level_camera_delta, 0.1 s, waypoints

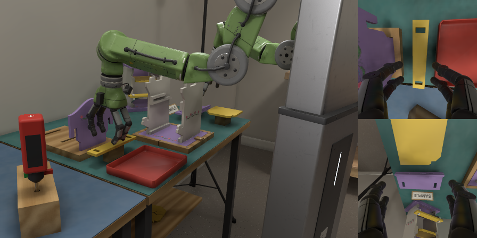R 134 252 1331, -21 95 24, -52 10 -85, 126, tips 18 -74 147, 18 74 147, -18 74 147, -18 -74 147. L -193 315 858, -9 99 7, 86 11 -50, 60, tips 18 38 146, 18 -38 146, -18 -37 146, -18 38 147. Base. Camera 1179, 1 29 96, 100 -5 0

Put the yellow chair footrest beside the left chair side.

R500500501t500500500i500500500m500500500r500500500 L498502497500500501501t500500500i500499500m500499500r500500500 B500500500
